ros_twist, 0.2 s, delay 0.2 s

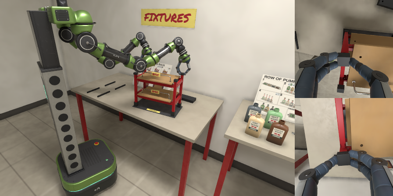R 762 -385 1054, -1 2 -100, -48 88 2, 21, tips 0 -19 145, 12 18 146, -12 18 145. L 604 -85 1071, -17 -4 -99, 46 -89 -4, 21, tips 0 19 145, 12 -20 146, -12 -19 146. Base. Camera -227 -1309 1477, 52 73 -44, 82 -57 1

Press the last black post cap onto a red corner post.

right_twist: {linear: {x: -0.002, y: 0.004, z: -0.026}, angular: {x: 0.00, y: 0.00, z: 0.00}}
right_gripper: {position: 0.006}
right_thumb: {thumb_x: 0.000, thumb_y: 0.000, thumb_z: 0.000}
right_index: {index_x: 0.000, index_y: 0.000, index_z: 0.000}
right_middle: {middle_x: 0.000, middle_y: 0.000, middle_z: 0.000}
left_twist: {linear: {x: -0.002, y: 0.001, z: 0.001}, angular: {x: 0.00, y: 0.00, z: 0.00}}
left_gripper: {position: 0.006}
left_thumb: {thumb_x: 0.000, thumb_y: -0.005, thumb_z: -0.006}
left_index: {index_x: 0.000, index_y: -0.005, index_z: 0.003}
left_middle: {middle_x: 0.000, middle_y: -0.005, middle_z: -0.002}
cmd_vel: {linear: {x: 0.000, y: 0.000}, angular: {z: 0.00}}
